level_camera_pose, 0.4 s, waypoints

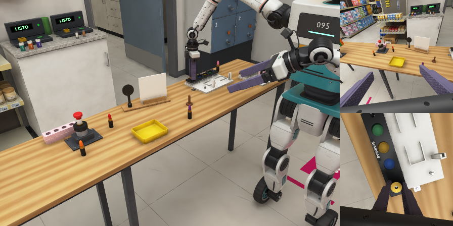R 109 679 1562, 0 100 0, 23 0 -97, 28. L 215 401 878, -76 50 41, 47 0 88, 128. Base. Camera 1531, -2 51 86, 100 4 0
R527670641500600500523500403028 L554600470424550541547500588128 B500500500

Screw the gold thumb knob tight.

R527670641500600500523500403038
